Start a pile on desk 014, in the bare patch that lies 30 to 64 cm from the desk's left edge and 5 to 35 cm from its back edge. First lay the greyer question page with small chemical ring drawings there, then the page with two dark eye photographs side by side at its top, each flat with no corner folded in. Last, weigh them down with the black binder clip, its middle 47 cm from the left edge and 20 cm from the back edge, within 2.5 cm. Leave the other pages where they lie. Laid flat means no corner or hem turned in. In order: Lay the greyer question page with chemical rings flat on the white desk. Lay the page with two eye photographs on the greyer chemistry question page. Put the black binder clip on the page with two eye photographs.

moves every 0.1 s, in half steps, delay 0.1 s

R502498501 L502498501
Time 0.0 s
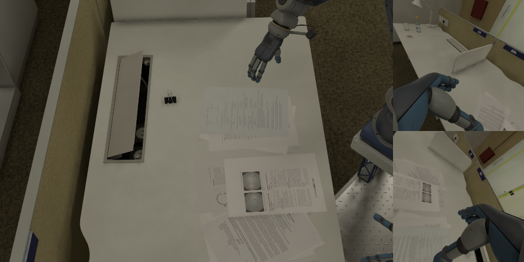C555 R539792510500600500428500430081t513490603i518589604m503590605r489590602e608694495 L584776366431553549535465587081t513510603i518411604m503411605r489410602e667688408

hold
Ri501500500r500491501
Rm501500500r500464495
Ri502500500m502500500r502447473
Rr502457456
Rr502481464
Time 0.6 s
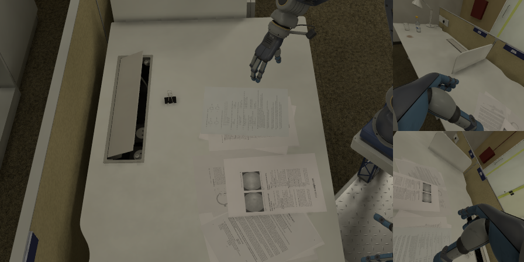C555 R539792510500600500428500430081t513490603i519589604m505590605r490543587e608694495 L584776366431553549535465587081t513510603i518411604m503411605r489410602e667688408

Rr501496481
hold
Rt500501500i500499500m500499500r500500495
R500504508500506500500t500512501i500485501m500488500
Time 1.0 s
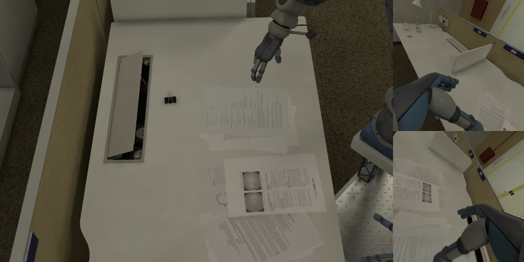C555 R539792510500600500428500430081t513489603i520589604m505590605r492533559e608694495 L584776366431553549535465587081t513510603i518411604m503411605r489410602e667688408

R497512520500514500500t500512501
R493524533500524500500t500514501i500488500m500488500
R489536547500532500500t500512500i500489500m500488500
R486554560501542502500t500513500i500488500m500488500
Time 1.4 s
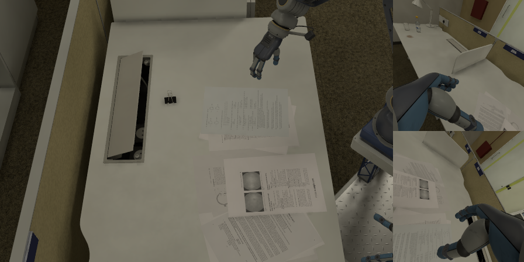C555 R538796515500600500420500440058t513504605i520573605m505576605r491534555e605696499 L584776366431553549535465587081t513510603i518411604m503411605r489410602e667688408

R483574570501548502500t500513500i500488500m500488500
R483592570500550500500t500510500i500495500m500489500
R484602565500546500500t500503500i500496500m500495500
R488604558501542502500t500503500m500496500
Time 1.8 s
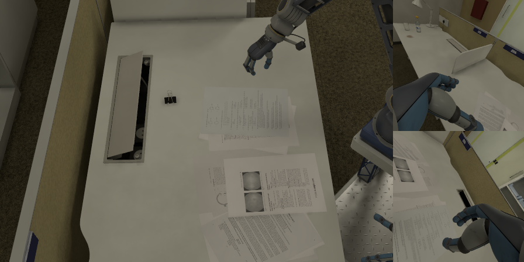C555 R534813529500600500404500471031t513518605i520561605m505561605r491534555e599706512 L584776366431553549535465587081t513510603i518411604m503411605r489410602e667688408

R490600551501536502500t500503499i500496499m500498499
R490594545500532500500t500502500i500499500m500499500e480570568
R490586538500528500500e453562532
R492576531501522502500e434550501
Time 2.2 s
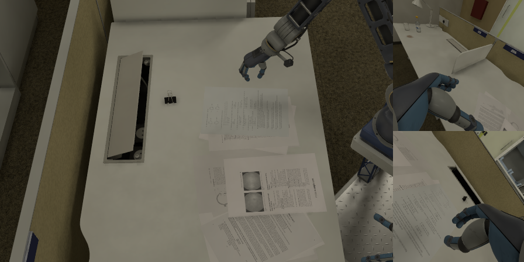C555 R531835539500600499400500497026t513520604i520559605m505559605r491534555e593720526 L584776366431553549535465587081t513510603i518411604m503411605r489410602e667688408

R493554527502518501500e440536488
R497534518502512501500e462524490
R500514508e482512497
R501502502500502500500e494504500
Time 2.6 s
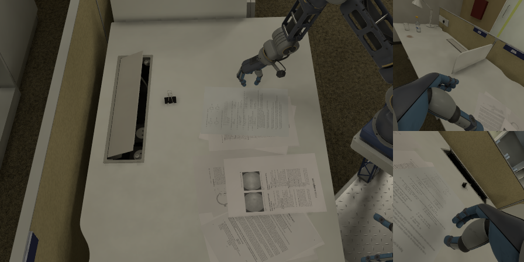C555 R530846543500600500400500508027t513520605i520559605m505560605r491534555e585726525 L584776366431553549535465587081t513510603i518411604m503411605r489410602e667688408

R501496502e499500498
hold
R502498499
R500502500
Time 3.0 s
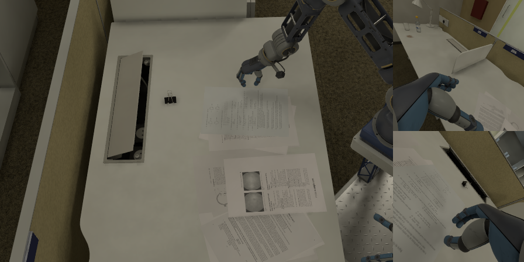C555 R530846544500600500400500508027t513520605i520559605m505560605r491534555e585726524 L584776366431553549535465587081t513510603i518411604m503411605r489410602e667688408

R498514501e479512494
R499528502e469522492
R497538503e465532495
R497540503e465536495
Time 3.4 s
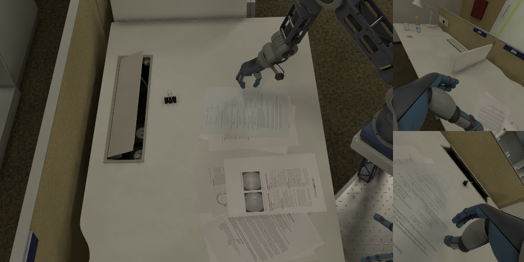C555 R529850544500600500400500508027t513520605i520559605m505560605r491534555e579730523 L584776366431553549535465587081t513510603i518411604m503411605r489410602e667688408

R500532500e471530492
R501520502e479520494
R501508502e491510496
Re494508500
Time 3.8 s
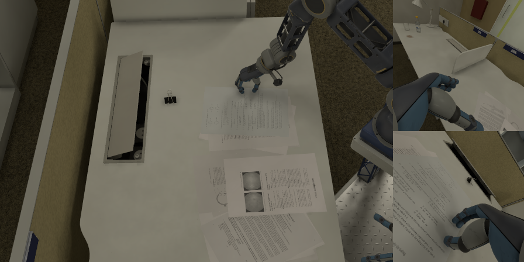C555 R529856544500600500400500508027t513519605i520559605m505559605r491534555e575734522 L584776366431553549535465587081t513510603i518411604m503411605r489410602e667688408

hold
Rt499501500
Rt499505500i500495500m500495500
hold
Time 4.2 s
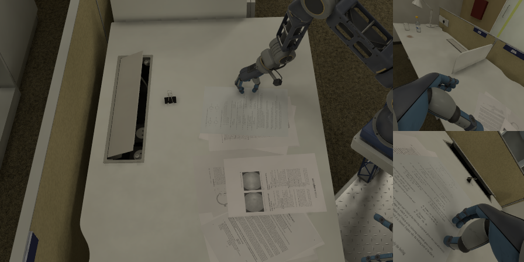C555 R528856544500600500400500508027t513519605i520559605m505559605r491534555e575734522 L584776366431553549535465587081t513510603i518411604m503411605r489410602e667688408

Rt500506500i500494500m500495500
Rt500506500i500494500m500495500
Ri500494500m500495500
R504508499t500506500i500494500m500495500
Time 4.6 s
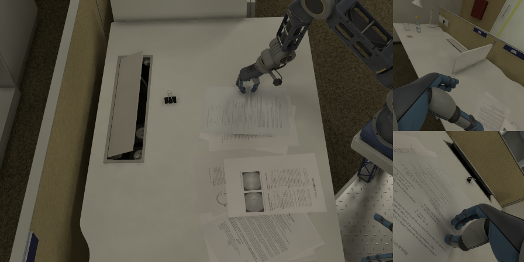C555 R528856544500600500400500508016t513523605i520552606m505553605r491534555e575734522 L584776366431553549535465587081t513510603i518411604m503411605r489410602e667688408

Rt500506500i500494500m500495500
Rt500507500i500493500m500495500
Rt500507499i500493499m500494499
Rt500506499i500492498m500494499
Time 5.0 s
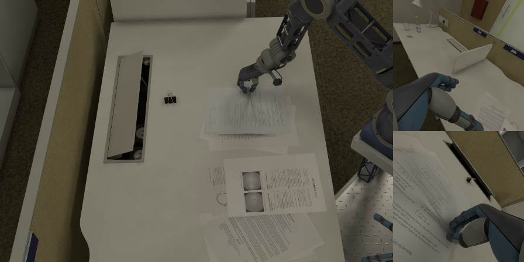C555 R528855544499600500400499508004t512529605i520545606m505546606r491534555e575734522 L584776366431553549535465587081t513510603i518411604m503411605r489410602e667688408

Rm500495500
Rt500501500m500495500
Rt500504499i498498499m500498499
Rt501510497i498496498m500496497r500500499
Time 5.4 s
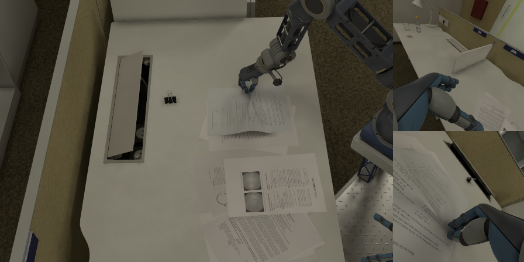C555 R528855544499600500400499508000t513530605i521541605m505543606r491534555e575734522 L584776366431553549535465587081t513510603i518411604m503411605r489410602e667688408

Rt501514496i497494498m499494497r500500497
Rt501515495i497493497
Rm499493497
Rr500500498
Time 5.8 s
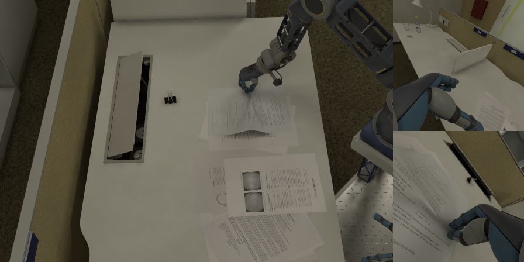C555 R528856544500600500400500508000t512531605i520542605m505543606r491534553e575734522 L584776366431553549535465587081t513510603i518411604m503411605r489410602e667688408

Rr500500498
Rr500500498
Rr500500498
Rr500500498
Ri499493497r500501498
Rr500501498
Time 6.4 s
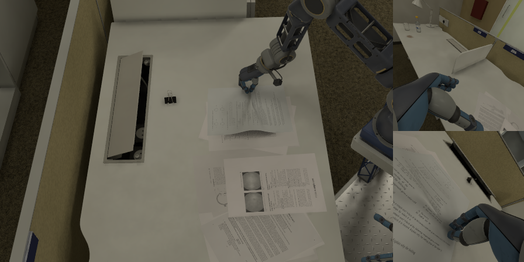C555 R529856544500600500400500508000t512531605i520541605m505543606r491535548e575734522 L584776366431553549535465587081t513510603i518411604m503411605r489410602e667688408

hold
Rr500501499
R504506499r500501499
Rr500501499
Ri497494498
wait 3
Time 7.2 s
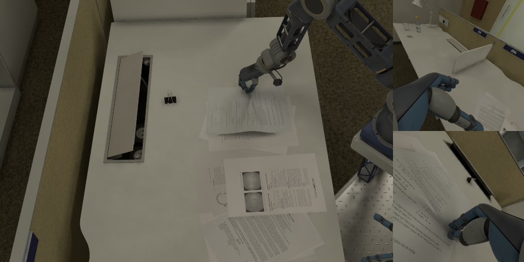C555 R529856544500600500400500508000t512531605i520540605m505543606r491536547e575734522 L584776366431553549535465587081t513510603i518411604m503411605r489410602e667688408

R504502501
R504496501
R502480501
R502460499
R502440499
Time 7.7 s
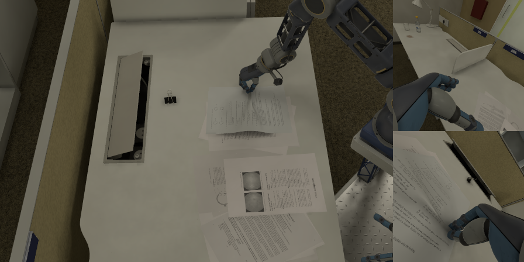C555 R529853544500600500400500508000t512531605i519540605m505543605r491536547e576731521 L584776366431553549535465587081t513510603i518411604m503411605r489410602e667688408

R502426501e538444489
R502418501e547442489
R502418501
R502432499
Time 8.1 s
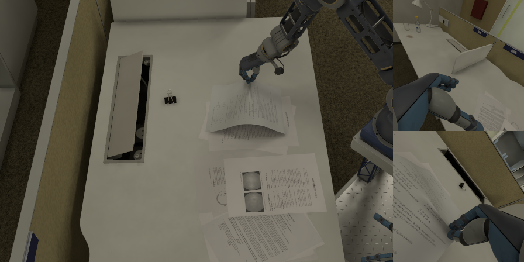C555 R529838544500600500400500508000t512531605i519540605m505543605r491536547e585719518 L584776366431553549535465587081t513510603i518411604m503411605r489410602e667688408

R502448501
R501470502
hold
hold
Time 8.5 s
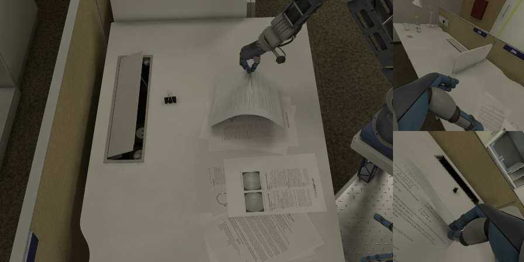C555 R529829544500600500400500508000t512531605i519540605m505543605r491536547e588714515 L584776366431553549535465587081t513510603i518411604m503411605r489410602e667688408

R502500499
hold
hold
hold
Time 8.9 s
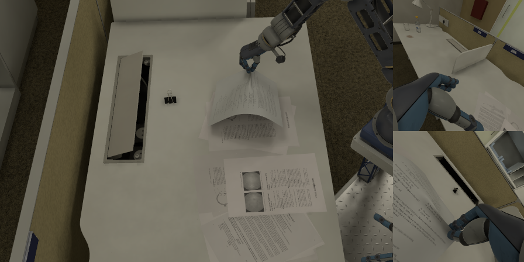C555 R529829544500600500400500508000t512531605i519540605m505543605r491536547e588714515 L584776366431553549535465587081t513510603i518411604m503411605r489410602e667688408

hold
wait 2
R496498485495504504500
R489496464489510505500
R481492441484516509500
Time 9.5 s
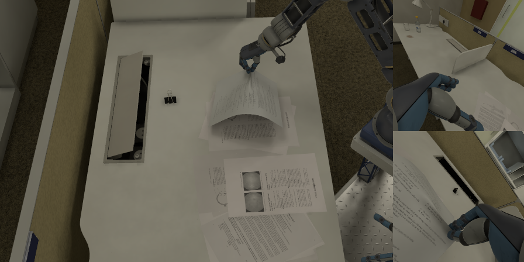C555 R528829543499600499400499509000t512531605i519540605m505543605r491536547e588714515 L584776366431553549535465587081t513510603i518411604m503411605r489410602e667688408

R474492424480522510500
R469492407474526512500e479490462
R465492395471530515500e475490455
R464490392471532515500e470492446
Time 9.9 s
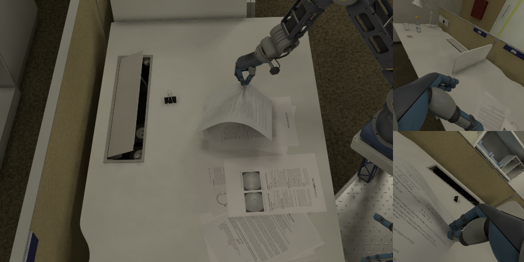C555 R521827523489598482404494527000t512531605i519540605m505543605r491536547e584712506 L584776366431553549535465587081t513510603i518411604m503411605r489410602e667688408

R465490394473532514500e468494439
R467490401477530515500e466496433
R469492409483530513500e466498425
R475494422488528510500e462500399
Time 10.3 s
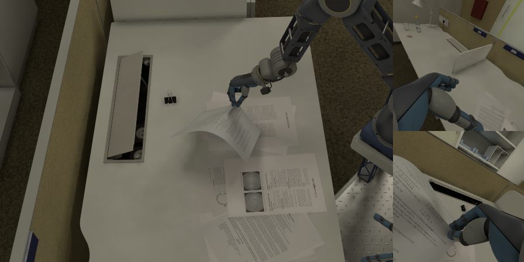C555 R513825501473591469414491550000t512531605i519540605m505542605r491536547e576711492 L584776366431553549535465587081t513510603i518411604m503411605r489410602e667688408

R483496442492522507500e461506374
R488496458495516506500e465512358
R489494462497514505500e472522352
R488494460497514505500e481532349
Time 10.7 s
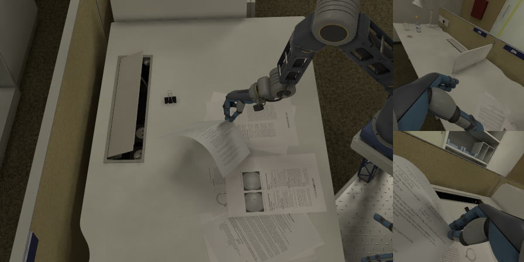C555 R509825489464588469423491563000t512531605i519540605m505542605r491536547e569713464 L584776366431553549535465587081t513510603i518411604m503411605r489410602e667688408

R486494460497514505500e492542350
R485494456497518505500e506556340
R483492449495520506500e520570332
R481492443496522507500e534578338
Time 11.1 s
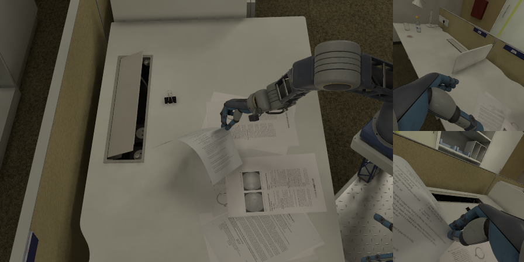C555 R505824480458586471431490572000t512531605i519540605m505542605r491536547e570724430 L584776366431553549535465587081t513510603i518411604m503411605r489410602e667688408

R481492441496522507500e545574362
R474490426496528507500e563574371
R462490405494536508500e575568385
R452494391495540510500e567554414
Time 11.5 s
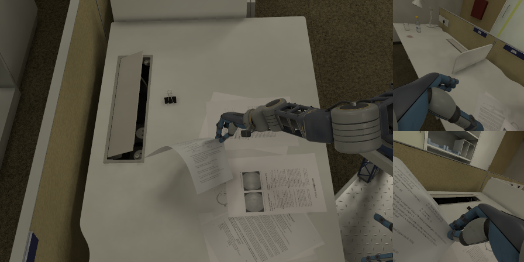C555 R500822465449583477446490583000t512531605i519540605m505542605r491536547e582739403 L584776366431553549535465587081t513510603i518411604m503411605r489410602e667688408

R444498393496538507500e540534453
R437502399499536502500e507512490
R430502404500534500500e473494522
R425500407501534502500e444496543
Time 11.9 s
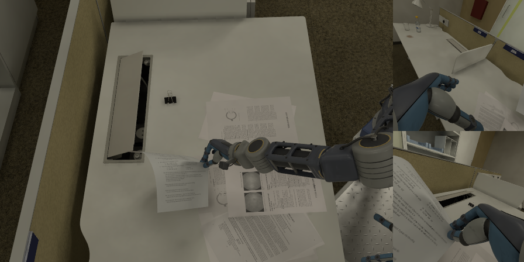C555 R487822443442581491471490595000t512531605i519540605m505542605r491536547e585743399 L584776366431553549535465587081t513510603i518411604m503411605r489410602e667688408

R426500411501532502500e428510554 L501498502
R433508420501528502500e423536551
R443518431500524500500e429564542
R452532441498520501500e437584535 L502498501
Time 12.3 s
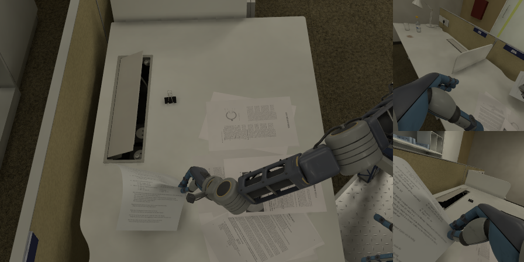C555 R471824425441580504493489599000t512531605i519540605m505542605r491536547e570750410 L584776366431553549535465587081t513510603i518411604m503411605r489410602e667688408

R468558461498512501500e447588532
R482578480500506500500e460590526
R492584494
R498576499
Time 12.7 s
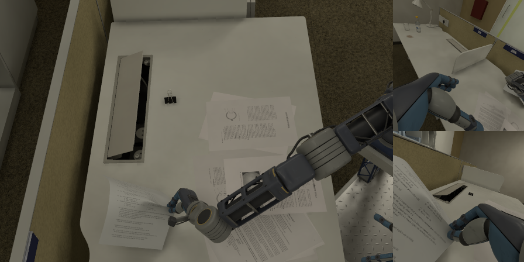C555 R465838418442581509501489599000t512531605i519540605m505542605r491536547e560769415 L584776366431553549535465587081t513510603i518411604m503411605r489410602e667688408

R500566500499500502500
R501558502
R501546502
R502536499500500500500
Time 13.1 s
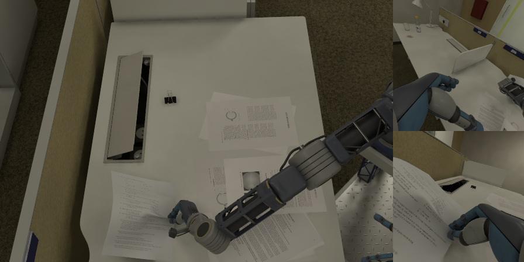C555 R465852418441580509501490599000t512531605i519540605m505542605r491536547e559781417 L584776366431553549535465587081t513510603i518411604m503411605r489410602e667688408

R502520499
hold
hold
hold
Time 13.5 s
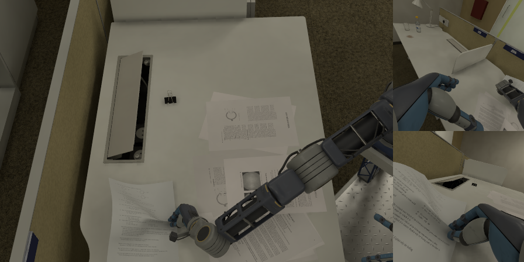C555 R464855418441580509502489599000t512530605i519540605m505542605r491536547e559783417 L584776366431553549535465587081t513510603i518411604m503411605r489410602e667688408

L501498502
hold
hold
R502498501500500500500
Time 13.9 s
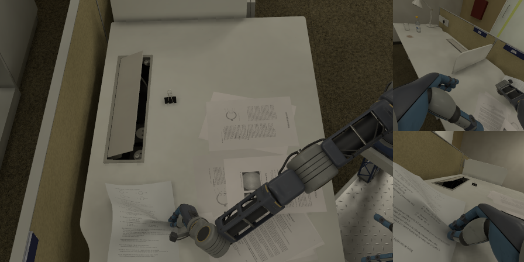C555 R464855418441580509501489599000t512530605i519540605m505542605r491536547e559783417 L584776366431553549535465587081t513510603i518411604m503411605r489410602e667688408

hold
hold
hold
hold
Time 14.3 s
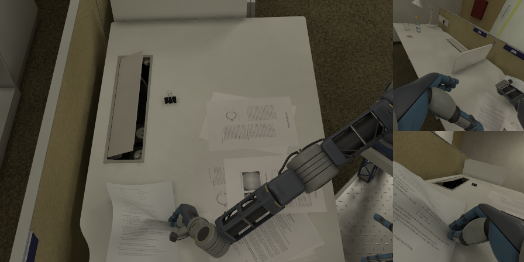C555 R465855418441580510502489599000t512530605i519540605m505542605r491536547e559783417 L584776366431553549535465587081t513510603i518411604m503411605r489410602e667688408

R502498501
hold
hold
hold
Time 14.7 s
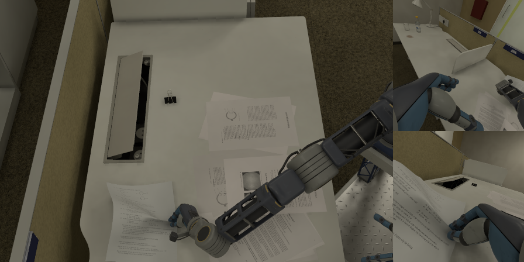C555 R465854418441580510501489599000t512530605i519540605m505542605r491536547e559783417 L584776366431553549535465587081t513510603i518411604m503411605r489410602e667688408

hold
Rt502507497i501502500m500502499r500500502
Rt501492499i502516502m500515501r500498505
Rt501482500i502524501m500519501r500499506
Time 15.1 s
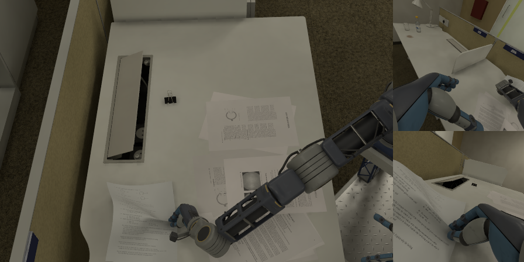C555 R465854418441580510501489599000t512530605i519540605m505542605r491536547e559783417 L584776366431553549535465587081t513510603i518411604m503411605r489410602e667688408

Rt500480500i501522500m500522500
Rt500487500i499515499m500514500r500499504
Rm500507500r500499503
hold
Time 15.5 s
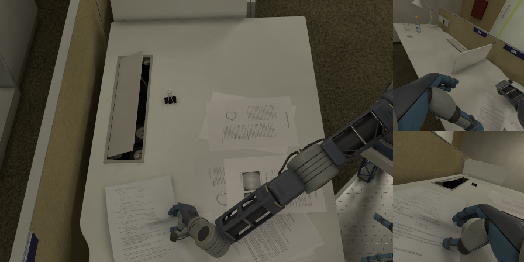C555 R465855418441580510501489599041t512512604i521565606m505566605r491534554e559783417 L584776366431553549535465587081t513510603i518411604m503411605r489410602e667688408

hold
hold
hold
hold
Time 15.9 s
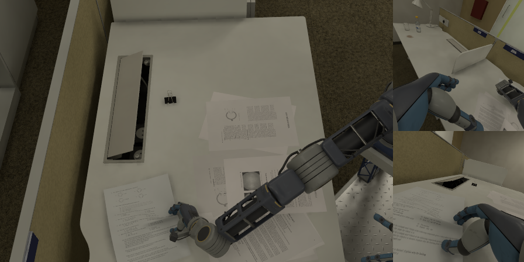C555 R465855418441580510501489599043t512511604i520567606m505567605r491534555e559783417 L584776366431553549535465587081t513510603i518411604m503411605r489410602e667688408

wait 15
R501492502
R502484501
R502474501
R502470499
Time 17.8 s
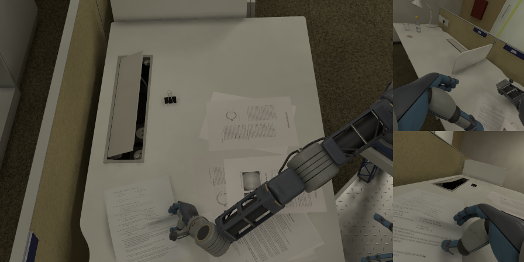C555 R465852418441580509501489599043t512511604i520567606m505567605r491534555e559780416 L584776366431553549535465587081t513510603i518411604m503411605r489410602e667688408

R502468501
R502470501
hold
R502494501
